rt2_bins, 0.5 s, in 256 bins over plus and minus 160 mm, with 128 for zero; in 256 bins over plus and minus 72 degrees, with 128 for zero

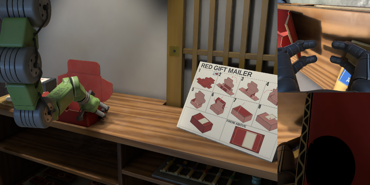R 529 -105 24, 70 -1 -71, 0 100 -2, 5, tips 18 -12 129, 18 9 128, -18 9 127, -18 -12 129. L 485 263 42, 15 -53 -84, 0 84 -53, 28, tips 18 22 130, 18 -22 131, -18 -22 130, -18 22 130. Base. Camera -592 -930 572, 83 46 -31, 48 -88 -2

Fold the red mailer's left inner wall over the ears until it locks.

0 128 127 128 128 128 128 255 128 128 128 128 129 129 128 129 128 128 128 128 127 92 159 153 129 128 164 128 136 128 128 120 128 128 121 128 128 135 128 128 128 128
